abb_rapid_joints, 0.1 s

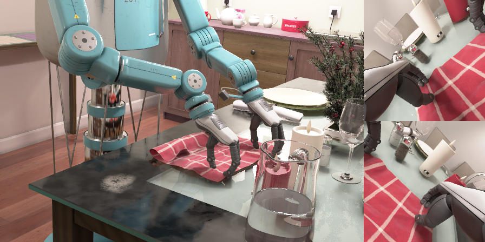R joints 41 22 -68 77 8 -59 68, 516 -120 15, 0 0 -100, 100 -5 0, 30, tips 15 24 124, 21 69 125, 4 69 125. L joints 29 8 -41 72 -2 -56 40, 529 95 15, 0 0 -100, -100 5 0, 30, tips 15 -24 124, 21 -69 125, 4 -69 125. Torso joints 369. Base. Camera 1064 -1104 490, -54 79 -30, 81 58 6
T_ROB_R: MoveAbsJ [41.0,21.6,-68.3,77.3,7.7,-58.6,67.7], vmax, fine, tool0;
T_ROB_R: g_MoveTo 30.1;
T_ROB_R: Set_thumb [15.3,23.7,124.1];
T_ROB_R: Set_index [21.3,68.8,125.2];
T_ROB_R: Set_middle [3.9,68.9,125.1];
T_ROB_L: MoveAbsJ [28.9,8.0,-40.6,72.0,-1.6,-56.0,39.7], vmax, fine, tool0;
T_ROB_L: g_MoveTo 30.0;
T_ROB_L: Set_thumb [14.9,-24.2,124.1];
T_ROB_L: Set_index [21.0,-68.9,125.0];
T_ROB_L: Set_middle [3.8,-69.5,125.0];
Set_torso [369.0];
Set_base [0.0,0.0,0.0];

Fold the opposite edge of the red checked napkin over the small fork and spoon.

T_ROB_R: MoveAbsJ [40.9,21.3,-68.4,76.5,7.9,-58.2,67.5], vmax, fine, tool0;
T_ROB_R: g_MoveTo 28.9;
T_ROB_R: Set_thumb [15.3,25.8,124.1];
T_ROB_R: Set_index [21.3,68.0,125.3];
T_ROB_R: Set_middle [4.2,68.7,125.3];
T_ROB_L: MoveAbsJ [28.9,7.8,-40.6,71.3,-1.6,-55.7,39.7], vmax, fine, tool0;
T_ROB_L: g_MoveTo 30.3;
T_ROB_L: Set_thumb [15.3,-25.3,124.1];
T_ROB_L: Set_index [21.1,-69.5,125.9];
T_ROB_L: Set_middle [3.8,-68.6,125.1];
Set_base [-0.1,-0.2,0.0];
